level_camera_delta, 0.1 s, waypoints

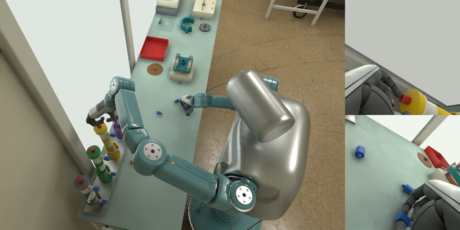R 107 1256 870, 0 100 0, -52 1 85, 3, tips 18 33 105, 20 58 106, 7 43 70. L -254 949 582, 3 100 -8, 95 -1 31, 16, tips 17 -25 107, 17 -70 108, 6 -43 74. Base. Camera 1254, 2 83 55, 100 -3 0

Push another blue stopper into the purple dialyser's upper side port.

R496480498500493500497t502517491i502484491m500500499 L501478502501500500499t500500500i500502500m500500500 B500500500
